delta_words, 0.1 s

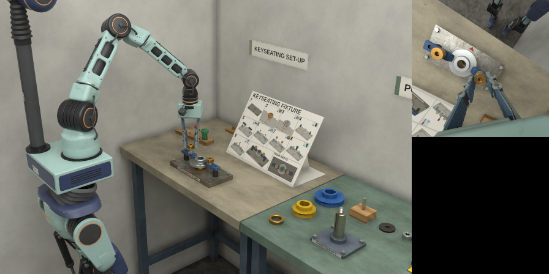R -69 877 2011, 0 100 0, -99 0 11, 31. Base. Camera 988, 0 39 92, 100 1 0

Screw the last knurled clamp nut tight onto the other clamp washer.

R right 1 down 2 close 10 B500500500
